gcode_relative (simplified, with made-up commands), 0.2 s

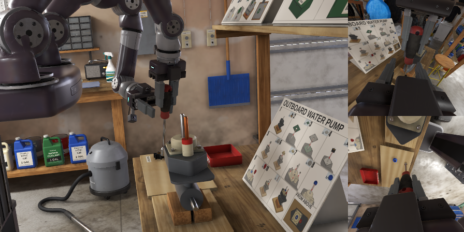R 387 50 303, -10 20 -98, -91 -40 1, 33. L 373 94 268, 47 -84 -27, -88 -48 0, 55. Base. Camera 267 -1110 533, 12 97 -23, 99 -14 -7

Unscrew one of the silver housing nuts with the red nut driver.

T1 G91 G1 X-1.1 Y-8.8 Z35.0 A0.0 B1.4 C-5.4 S23.1
T2 G91 G1 X9.8 Y13.2 Z3.8 A-0.2 B0.0 C11.7 S55.1
